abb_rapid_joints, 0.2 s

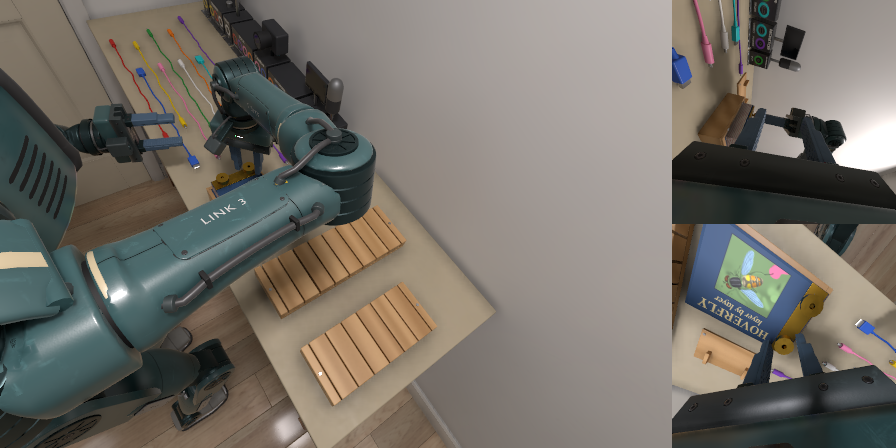R joints 86 3 -105 86 -92 75 -135, 414 55 96, 0 0 -100, -61 79 0, 33. L joints -22 67 -44 129 79 44 -136, 325 188 136, 89 -45 2, 0 5 100, 50. Torso joints 435. Base. Camera 180 -378 665, 43 31 -85, 74 -65 14
T_ROB_R: MoveAbsJ [86.4,3.4,-105.2,85.6,-92.5,74.6,-134.9], vmax, fine, tool0;
T_ROB_R: g_MoveTo 33.0;
T_ROB_L: MoveAbsJ [-22.4,67.1,-44.5,129.2,79.3,44.2,-136.2], vmax, fine, tool0;
T_ROB_L: g_MoveTo 49.5;
Set_torso [435.3];
Set_base [0.0,0.0,0.0];

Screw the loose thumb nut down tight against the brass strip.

T_ROB_R: MoveAbsJ [86.4,3.4,-105.2,85.2,-92.0,74.7,-156.8], vmax, fine, tool0;
Set_base [-0.1,-0.1,0.0];
